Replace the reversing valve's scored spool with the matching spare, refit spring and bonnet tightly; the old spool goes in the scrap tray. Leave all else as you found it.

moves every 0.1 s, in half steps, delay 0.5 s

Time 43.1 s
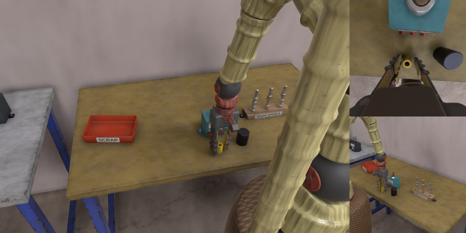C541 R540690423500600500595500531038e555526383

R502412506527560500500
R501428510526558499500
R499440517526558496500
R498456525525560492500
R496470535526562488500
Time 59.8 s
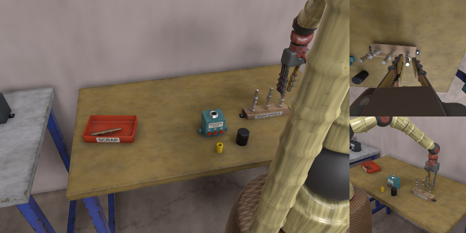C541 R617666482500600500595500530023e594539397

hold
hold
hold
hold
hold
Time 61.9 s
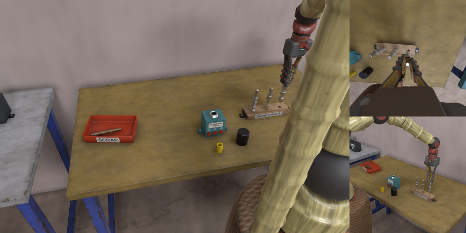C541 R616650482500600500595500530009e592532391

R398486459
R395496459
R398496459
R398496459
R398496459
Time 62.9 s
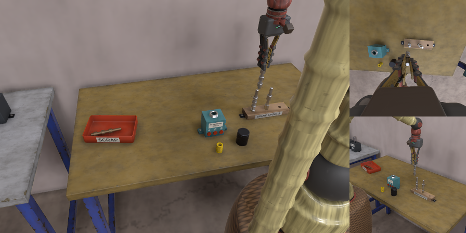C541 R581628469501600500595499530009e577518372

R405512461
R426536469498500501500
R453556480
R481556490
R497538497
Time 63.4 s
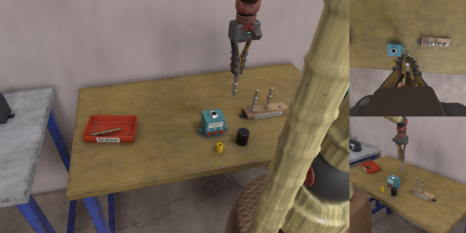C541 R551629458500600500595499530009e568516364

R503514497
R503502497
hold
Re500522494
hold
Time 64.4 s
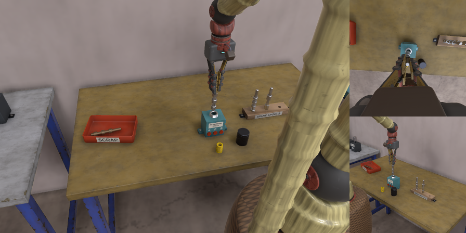C541 R536642452500600500595500530009e563519366

R506528498
R505530496
R503536497
R502544499
R500550500
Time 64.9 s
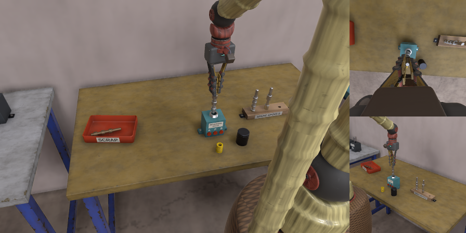C541 R536645452500600499595500530009e563521368

R502550499
R502542499501500502500
R500530497
R500520497
R500518497
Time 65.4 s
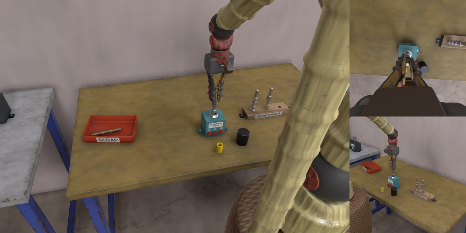C541 R537656452500600499595500530009e561525373

hold
hold
R499500498500500500517
hold
hold
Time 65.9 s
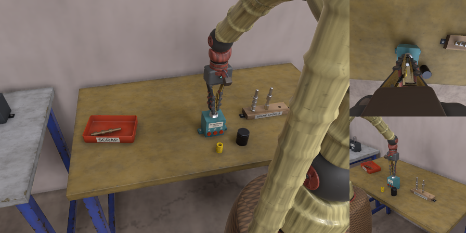C541 R537666452500600500595500530009e560529376

hold
hold
hold
R503496497
hold
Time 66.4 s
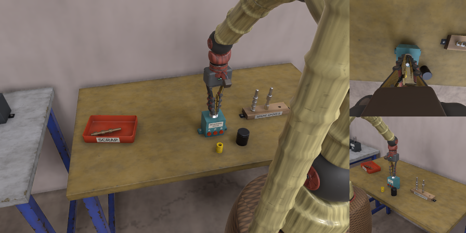C541 R537667452501600500595499531009e560529377

hold
hold
hold
hold
hold
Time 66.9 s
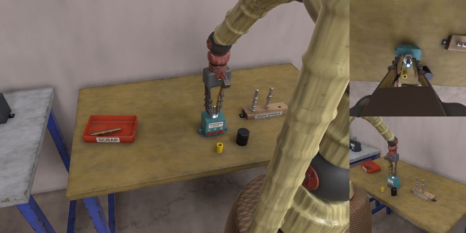C541 R536667452500600500595500531026e560529377

R506498500
hold
hold
Re502514493
hold
R503494497
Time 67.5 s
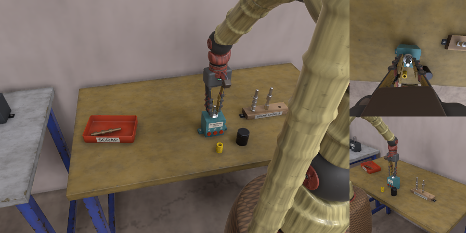C541 R536667452500600500595500531026e560529377

R502486499
R503474500e503498495
R503452500e504488483
R503434495500500500518e507478475
R505428475e514470461
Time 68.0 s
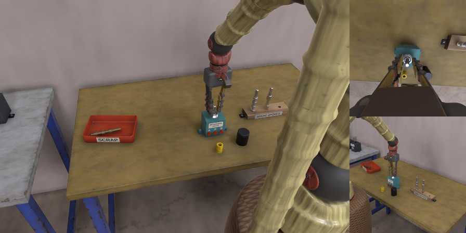C541 R537667452500600500595500531026e560530376

R508444448e515472447
R511476424
R513508409
R512534407
R511544419
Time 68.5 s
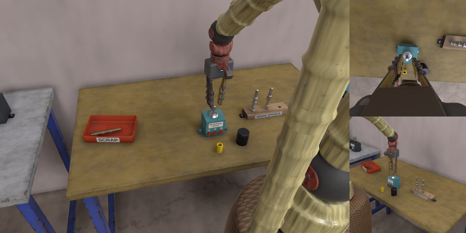C541 R537656452500600501595500531026e562527372

R510558438
R507568459
R506572479
R505568490
R503552497
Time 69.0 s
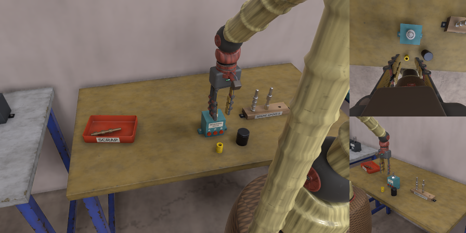C541 R539658429500600501595499531044e566521354

R503532497
R502512499
hold
hold
R502510499
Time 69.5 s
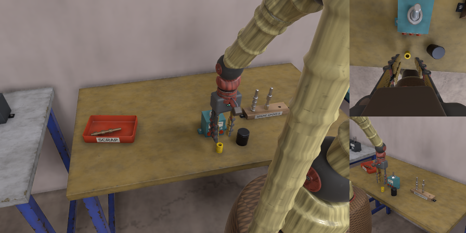C541 R540676423501600500595500531044e563527361

R502524499
R502538499
R503544500
R503542497
R503530497
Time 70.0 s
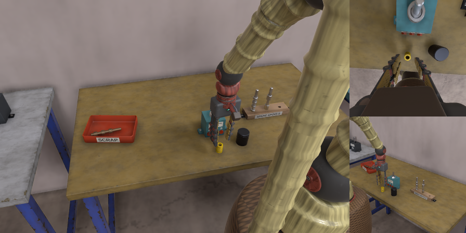C541 R540679423500600500595500531044e563528362

R503514497501502502500
hold
hold
R502496499500500500474
hold
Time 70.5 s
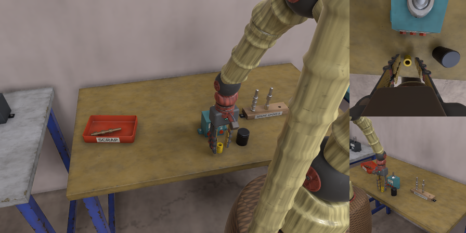C541 R540689423500600500595500531044e561533368

hold
hold
hold
hold
hold
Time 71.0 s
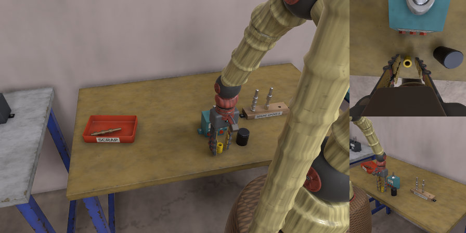C541 R540690423500600500595500530044e560534369

hold
hold
hold
hold
hold
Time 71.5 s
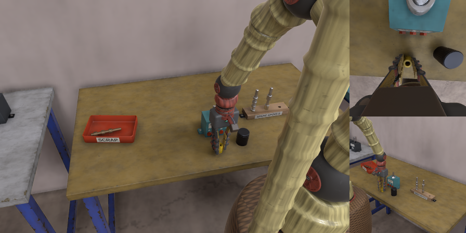C541 R540691423500600500595500530023e560534369

R502486499e502498493
R502472499e505490485
R502448499e512478471
R503426500
R503408500
R501400502
R501396507
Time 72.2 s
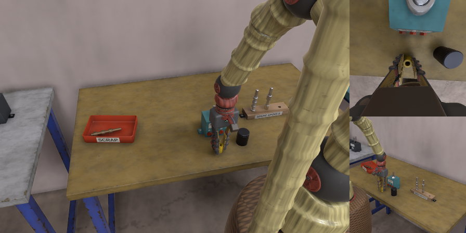C541 R540689423500600500595500530023e561533367

R499398517
R497412542
R493430568
R491460587
R492482597
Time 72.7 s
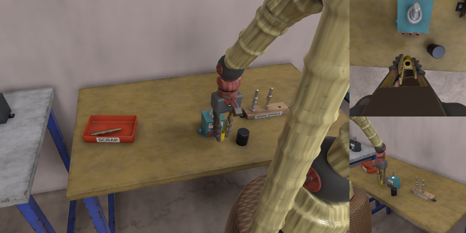C541 R540668423500600501595500530023e566523354

R492500589
R494508572
R499516541
R500518516
R503510500
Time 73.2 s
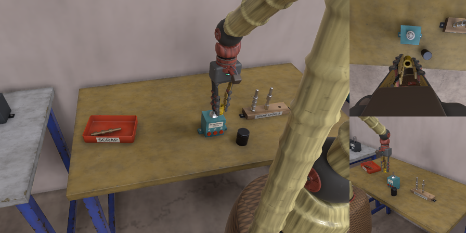C541 R538650439500600499595500530023e564521362

hold
R502496499501498502500
hold
R502498499500500500500
hold
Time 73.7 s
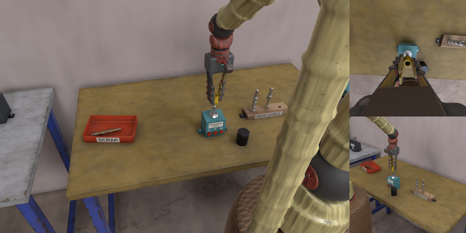C541 R537654453500600499596500530023e562525371

hold
R504504499
R504514499
R503520497
R502522499
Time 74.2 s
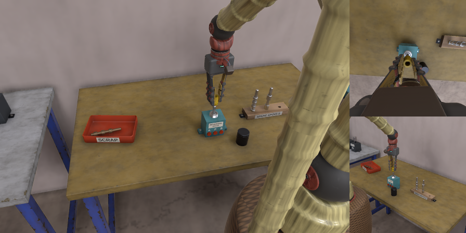C541 R537654452500600500595500530023e562525371

R502528499
R502534499
R503530497
R503524497
R503512497
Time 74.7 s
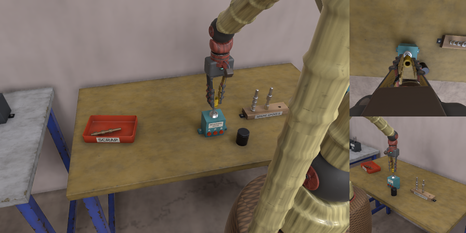C541 R537657452500600500595500530023e562526372

hold
hold
R502500499500500500515
hold
hold
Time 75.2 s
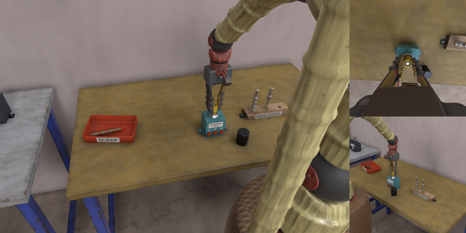C541 R537666452500600500595500530023e561529376

hold
hold
R503494497
hold
hold
hold
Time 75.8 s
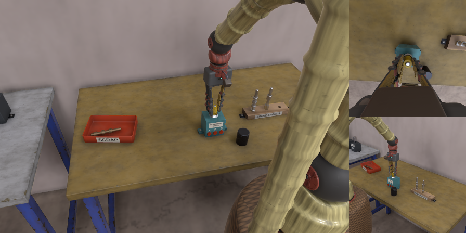C541 R537667452500600500595500530033e560530376

R503488500500494500500
R503476500501488502500
R502456499501476502500e505492485
R506442495498464501527e506484479
R518430490500448500500e513476473
